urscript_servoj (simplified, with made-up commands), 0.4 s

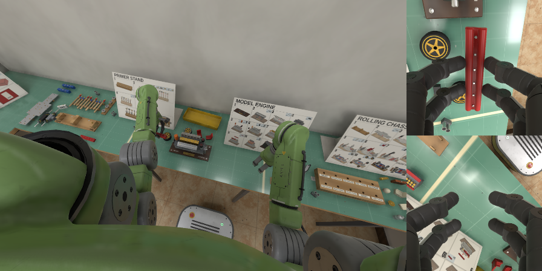R joints -2 -45 88 67 125 142 -8, 402 -189 191, -1 -1 -100, -71 71 0, 33, tips 19 -25 146, 18 24 147, -18 25 146, -18 -25 147. L joints 23 -3 73 23 41 -128 19, 462 385 130, -19 1 -98, -98 5 19, 19, tips 19 18 146, 18 -17 146, -18 -18 146, -18 17 146. Torso joints 807. Base. Camera 99 18 838, 50 13 -85, 26 -97 0
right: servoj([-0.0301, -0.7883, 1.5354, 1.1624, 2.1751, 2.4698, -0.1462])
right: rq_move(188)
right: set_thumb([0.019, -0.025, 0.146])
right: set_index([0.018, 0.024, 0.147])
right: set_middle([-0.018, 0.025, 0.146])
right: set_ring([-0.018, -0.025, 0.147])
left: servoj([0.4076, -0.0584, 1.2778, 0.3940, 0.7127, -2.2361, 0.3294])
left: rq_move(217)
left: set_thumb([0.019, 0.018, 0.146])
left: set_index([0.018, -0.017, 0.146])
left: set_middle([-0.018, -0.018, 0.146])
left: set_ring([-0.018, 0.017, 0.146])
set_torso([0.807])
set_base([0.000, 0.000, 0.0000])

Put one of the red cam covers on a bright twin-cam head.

right: servoj([-0.0290, -0.8002, 1.5607, 1.1509, 2.1738, 2.4729, -0.1493])
right: set_index([0.018, 0.025, 0.146])
right: set_ring([-0.018, -0.024, 0.147])
left: servoj([0.2107, 0.2596, 1.1573, 0.1824, 0.9208, -2.5286, 0.7507])
left: rq_move(247)
left: set_thumb([0.019, 0.015, 0.145])
left: set_index([0.018, -0.013, 0.145])
left: set_middle([-0.018, -0.015, 0.145])
left: set_ring([-0.018, 0.013, 0.145])
set_torso([0.803])
set_base([0.000, 0.000, -0.0001])
